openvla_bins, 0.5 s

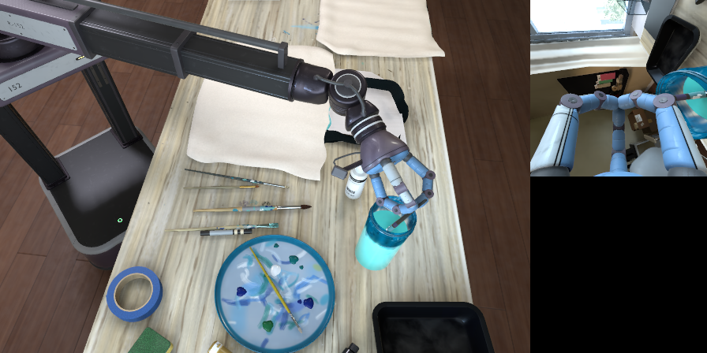R 259 57 666, 43 87 -25, 42 6 91, 3, tips 0 -8 133, 7 3 133, -11 6 133. Camera 862, -2 -55 -83

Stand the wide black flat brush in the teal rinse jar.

128 128 128 128 128 128 33 128 118 129 136 133 129 121 132 129
